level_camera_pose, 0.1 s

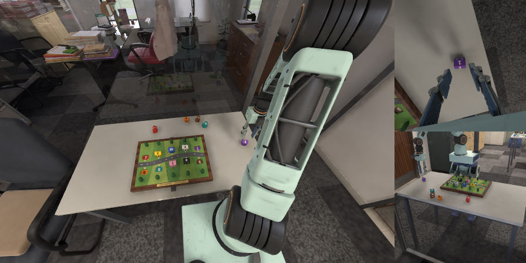R 286 599 471, -1 100 0, 100 1 4, 46. Base. Camera 1412, 0 77 64, 100 0 0
R571650368499600500600501504046 B500500500

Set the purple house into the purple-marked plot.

R571656369499600500600501504046
